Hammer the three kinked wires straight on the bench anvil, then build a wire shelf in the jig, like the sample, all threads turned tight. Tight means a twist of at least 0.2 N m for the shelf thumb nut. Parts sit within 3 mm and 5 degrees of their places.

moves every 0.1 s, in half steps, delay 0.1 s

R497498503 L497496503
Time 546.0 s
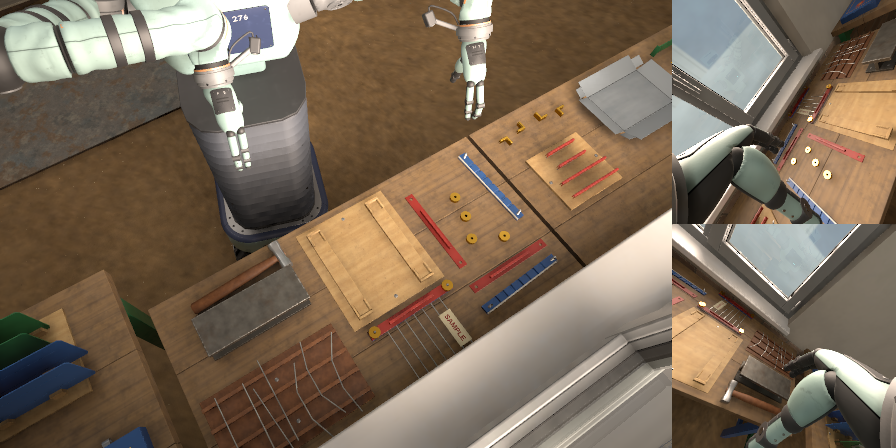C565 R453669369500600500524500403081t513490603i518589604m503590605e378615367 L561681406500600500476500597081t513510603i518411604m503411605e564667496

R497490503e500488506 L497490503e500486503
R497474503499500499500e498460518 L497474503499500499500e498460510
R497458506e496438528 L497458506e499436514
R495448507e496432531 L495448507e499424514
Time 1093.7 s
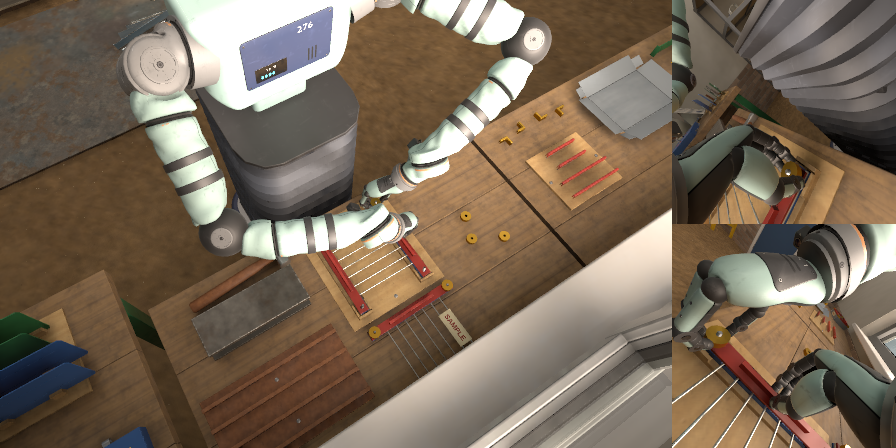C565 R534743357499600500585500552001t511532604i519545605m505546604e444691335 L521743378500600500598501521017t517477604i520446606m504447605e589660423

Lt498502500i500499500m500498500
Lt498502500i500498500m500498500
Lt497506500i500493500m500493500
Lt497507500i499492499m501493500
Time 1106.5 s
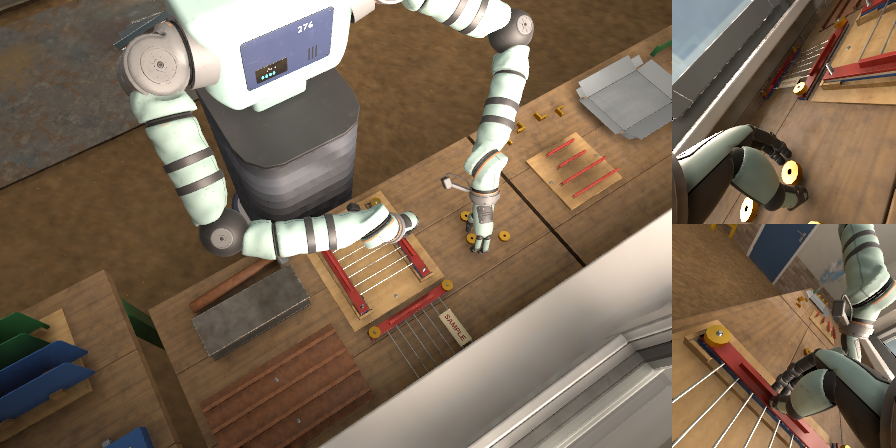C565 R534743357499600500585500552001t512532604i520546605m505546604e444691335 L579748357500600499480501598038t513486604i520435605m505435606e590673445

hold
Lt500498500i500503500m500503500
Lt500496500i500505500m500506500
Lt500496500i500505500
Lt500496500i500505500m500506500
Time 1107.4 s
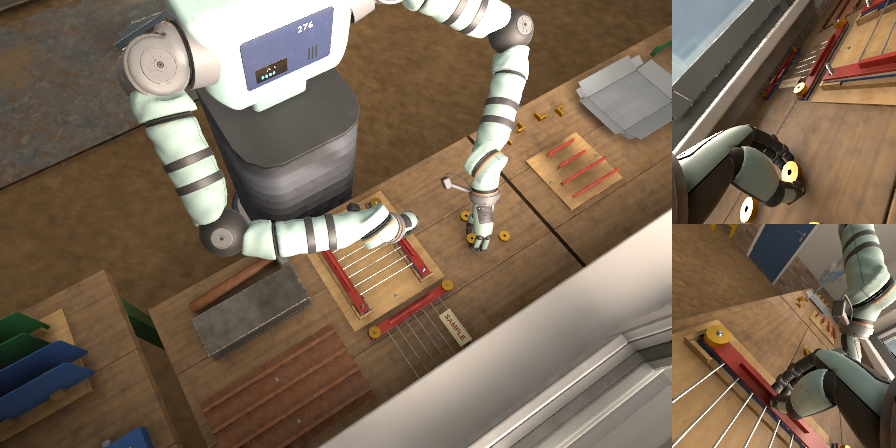C565 R534743357499600500585500552001t512532604i520546605m505546604e444691335 L579748356500600499480501598023t513480604i520444605m505445606e590673445

Lt500501500i500505500m500501500
Lt500490498i499504499m500504498
Lt501479494i499507497m500509496
Lt502475491i498509496m499510495
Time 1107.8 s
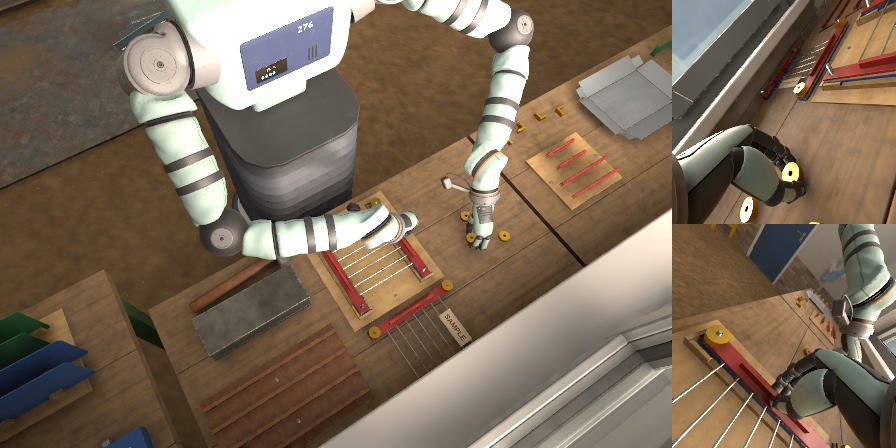C565 R534743357499600500585500552001t512532604i520546605m505546604e444691335 L579748356500600499480501598019t513479605i520447606m505448605e590673445

L499494501t502481494i499508497m499508496
L499480501
L497460500t502484495i499510497m500509496
L496436498
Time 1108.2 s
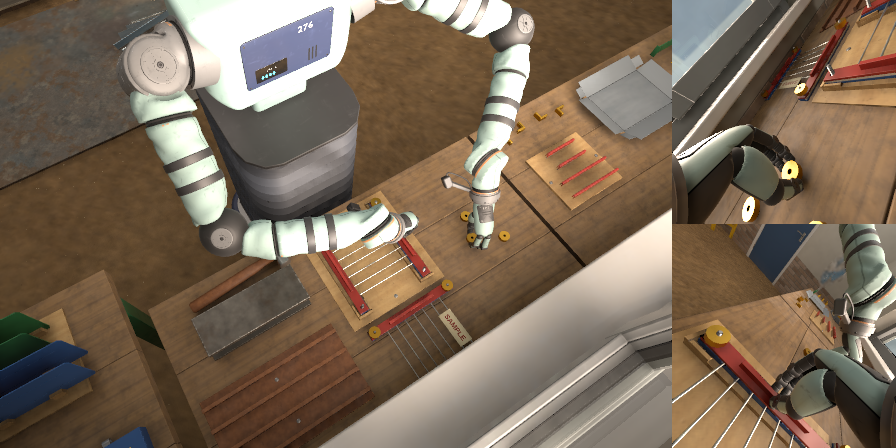C565 R534743357499600500585500552001t512532604i520546605m505546604e444691335 L579746357501600499480501598017t513477604i520446605m505448605e591671446

Rm500492496 L492420497500504500500
L474428483500516500500t502482494i498510497e512454481
L453448469501526499500t502479493i498511496m500510496
L442470463501532499500t502477491i497512495m500511495
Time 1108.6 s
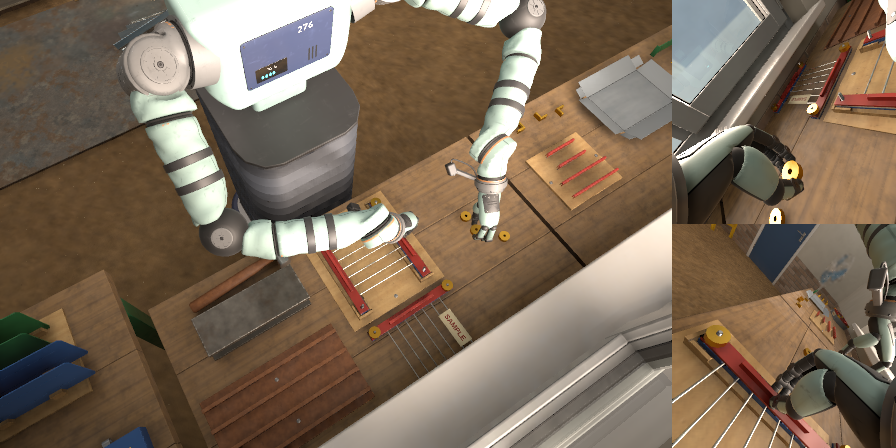C565 R534743357499600500585500552001t512532604i520546605m506546604e444691335 L575731354501600499488501599017t513477604i521447605m505448605e593662443

L439488463501534501500t503475490i497513495m500511495
L441494462501536501500
L441496462500536500500t503477491i498514495
L438496462499534501500
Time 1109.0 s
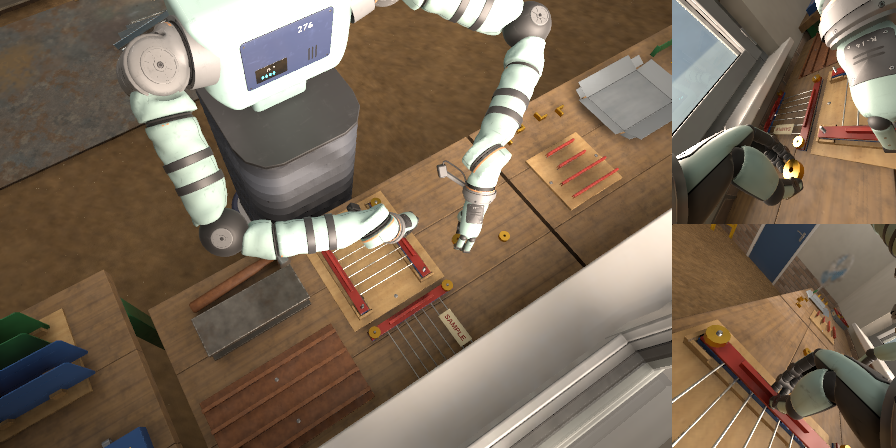C565 R534743357499600500585500552001t512532604i520546605m506546604e444691335 L562729345501600500515500599016t513476604i520446605m505449604e591662432

L438498462500534503500
L444502465500532500500
L451508469500528500500
L467520481500518500500
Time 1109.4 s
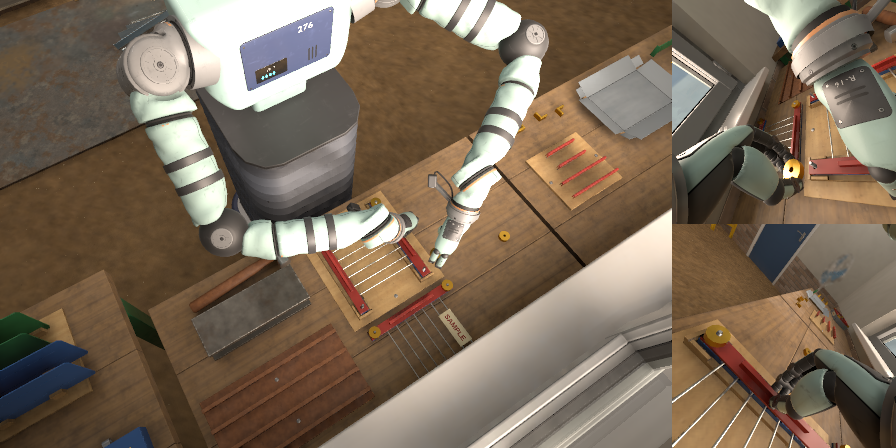C565 R534743357499600500585500552001t512532604i520546605m506546604e444691335 L550730337500600500539500592016t513476604i520446605m505450604e587664421

L486526494
L494516500500502500500
L499504501
hold
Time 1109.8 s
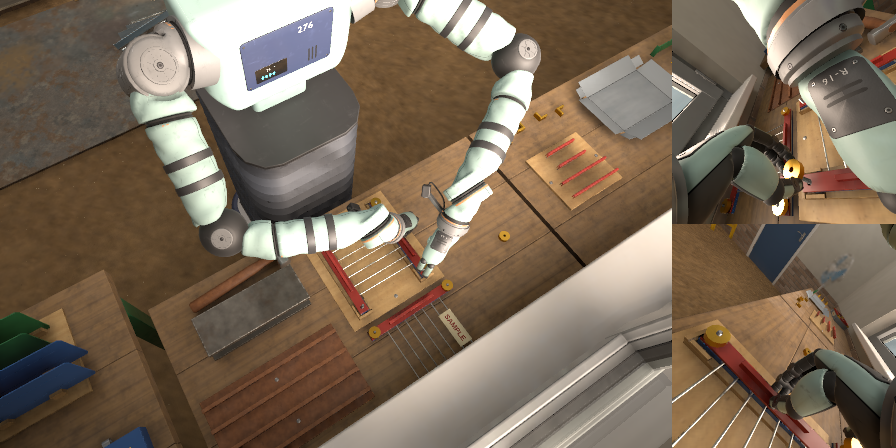C565 R534743357499600500585500552001t512532604i520546605m506546605e444691335 L547734335500600500545500590016t513476604i520446605m505450604e585666419

L499496501
hold
hold
L500502500
L503510500497500500500
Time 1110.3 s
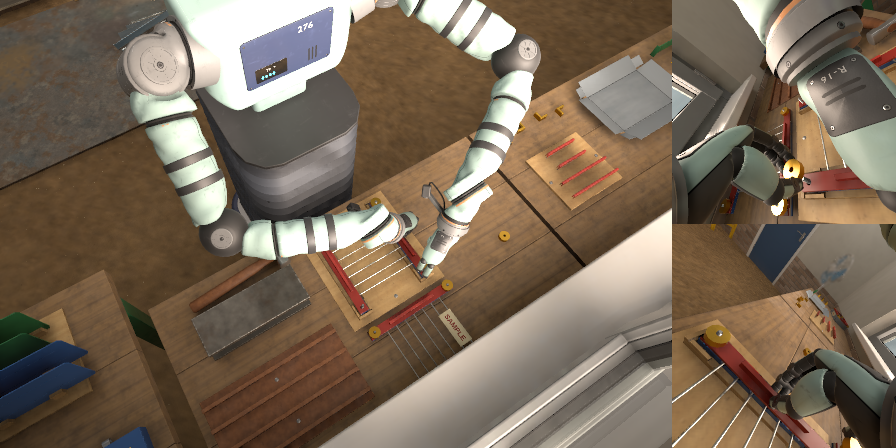C565 R534743357499600500585500552001t512532604i520546605m506546605e444691335 L547735335500600500545500589016t513476604i520446605m505450604e585666419

L503512500
L503508500m499509497
L500504500
L499500501
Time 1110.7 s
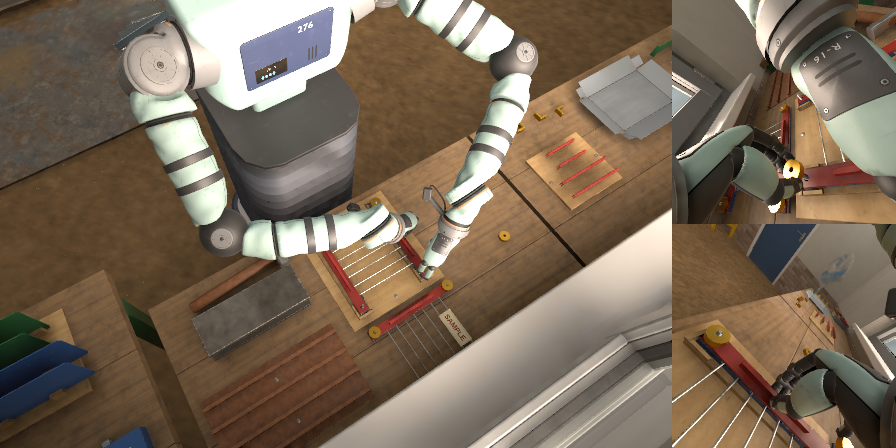C565 R534743357499600500585500552001t512532604i520546605m506546605e444691335 L548737335500600499545501589016t513476604i520446605m505449605e585668419

hold
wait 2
L497498503
L497500503501500499500
L499502501
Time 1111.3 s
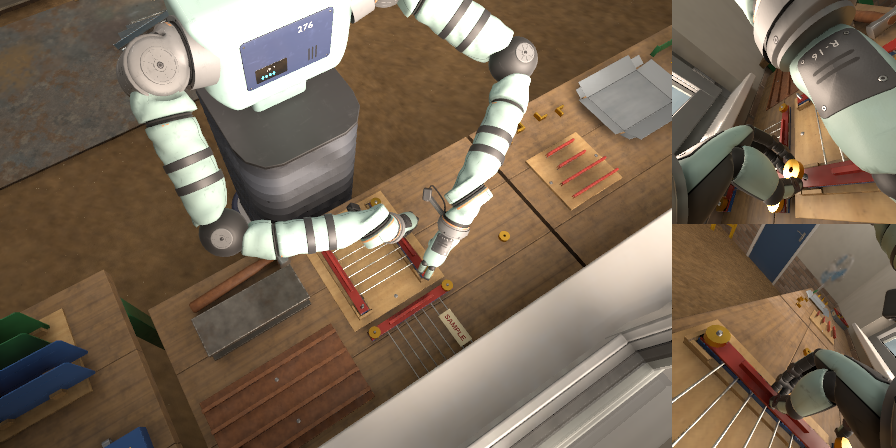C565 R534743357499600500585500552001t512532604i520546605m506546605e444691335 L548738335500600499545501589016t513476604i520446605m504450605e585668419

L497502500
L497502500
L499504501
hold
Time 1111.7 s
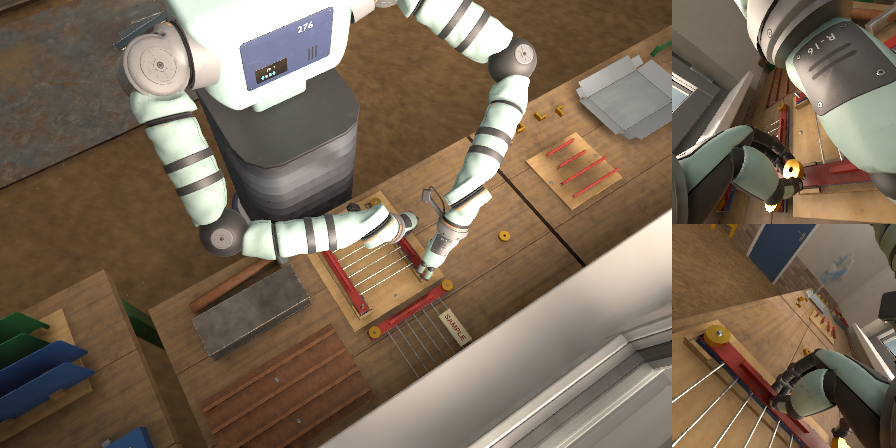C565 R534743357499600500585500552001t512532604i520546605m506546605e444691335 L548739335500600500545500589016t513476604i520446605m504450605e584669419

hold
hold
hold
hold
L497506500
